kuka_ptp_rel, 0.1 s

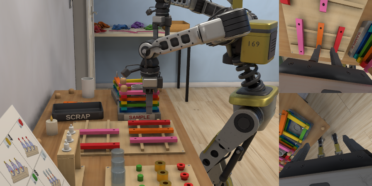R joints 104 20 -85 97 -76 98 -101, 402 -30 243, 0 0 -100, 0 -100 0, 110. L joints 68 125 -87 123 93 -70 28, 178 506 89, 0 0 -100, 50 -86 0, 32. Torso joints 370. Base. Camera -416 1614 509, 48 -83 -28, -87 -50 1

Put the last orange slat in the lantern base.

R: PTP_REL {A1 -0.03, A2 0.08, A3 -0.01, A4 0.08, A5 -0.03, A6 -0.04, A7 0.00}
L: PTP_REL {A1 -0.02, A2 0.01, A3 -1.90, A4 -0.69, A5 -0.67, A6 1.70, A7 -0.14}
